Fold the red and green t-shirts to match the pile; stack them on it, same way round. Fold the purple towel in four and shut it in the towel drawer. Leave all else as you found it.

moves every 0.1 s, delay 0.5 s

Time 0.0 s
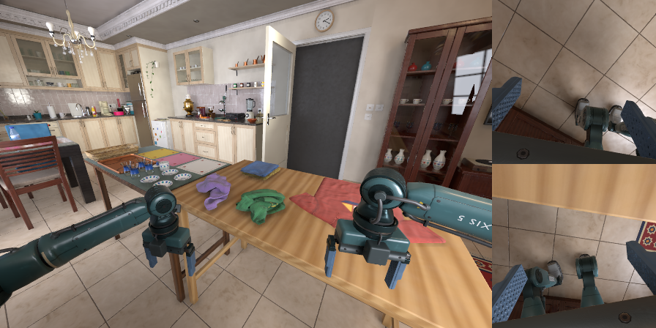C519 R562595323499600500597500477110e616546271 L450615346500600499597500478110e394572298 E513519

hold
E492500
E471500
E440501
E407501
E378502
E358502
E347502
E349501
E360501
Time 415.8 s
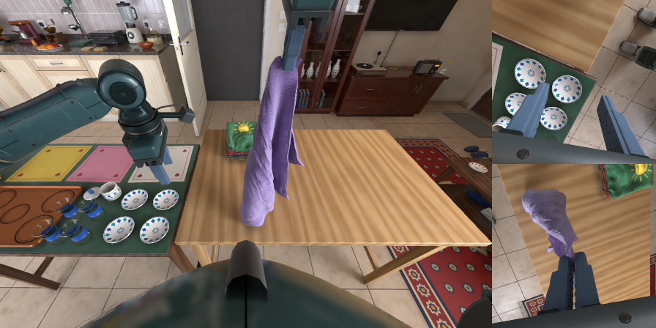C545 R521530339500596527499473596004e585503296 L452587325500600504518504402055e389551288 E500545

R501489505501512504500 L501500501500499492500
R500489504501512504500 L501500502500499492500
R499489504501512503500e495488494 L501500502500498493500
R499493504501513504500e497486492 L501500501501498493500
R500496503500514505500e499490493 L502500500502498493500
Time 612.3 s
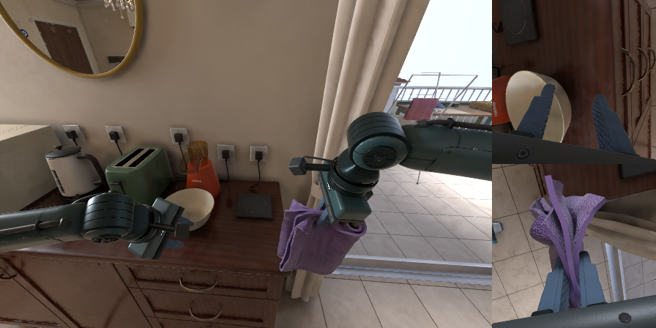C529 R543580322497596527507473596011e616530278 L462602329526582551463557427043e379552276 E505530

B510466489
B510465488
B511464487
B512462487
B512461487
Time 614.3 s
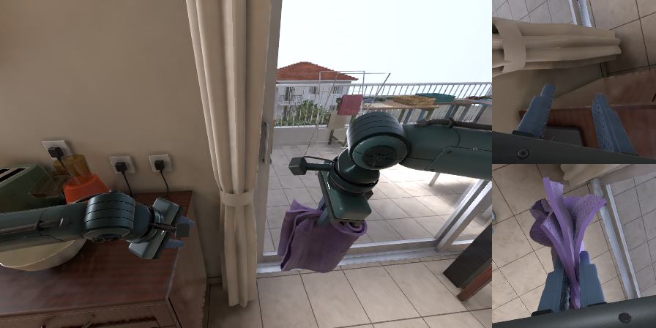C529 R543580322497596527507473596011e614530279 L462602329526582551463557427043e377552276 E505530

B505486495
B504489496
B502492497
hold
B502498498
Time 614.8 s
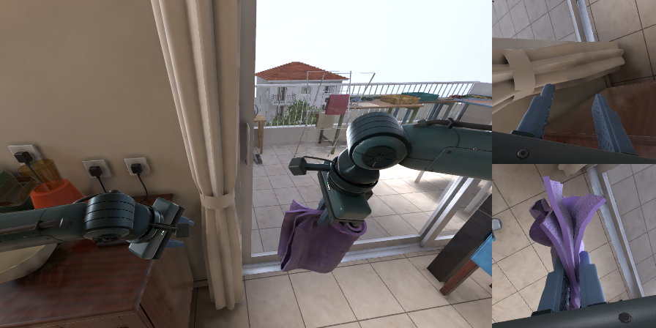C529 R543580322497596527507473596011e615530279 L462602329526582551462557427043e378552276 E505530

B506497492
B512493483
B519488474
B525484465
B530480457
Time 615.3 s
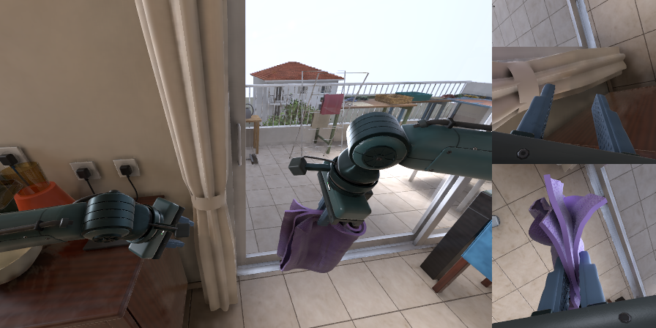C529 R543580322497596527507473596011e614530279 L462602329526582551462557427043e377552276 E505530

B535477450
B540473443
B544471436
B548468430
B551465426
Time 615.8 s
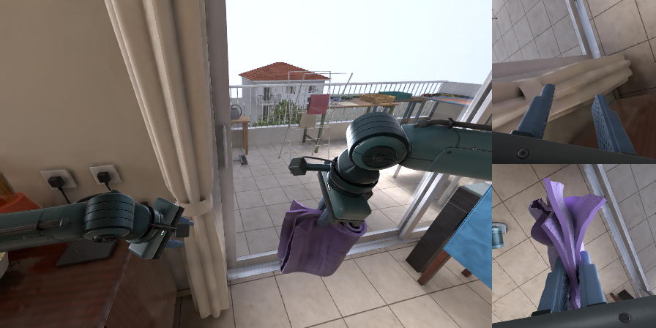C529 R543580322497596527507473596011e616530278 L462602329526582551463557427043e380552280 E505530

B554463422
B556461419
B557460416
B558459415
B557460416
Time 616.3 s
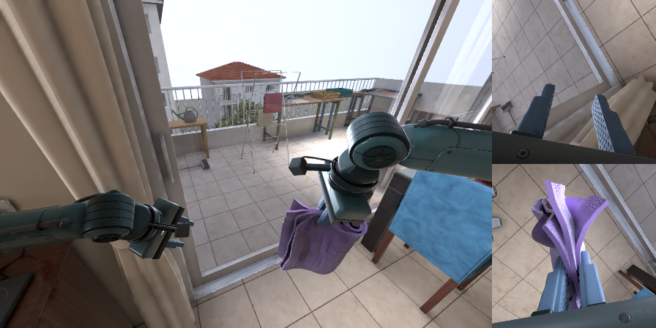C529 R543580322497596527507473596011e618530278 L462602329526582551463557427043e381552282 E505530

B557460417
B556461418
B555462420
B552464423
B549466428
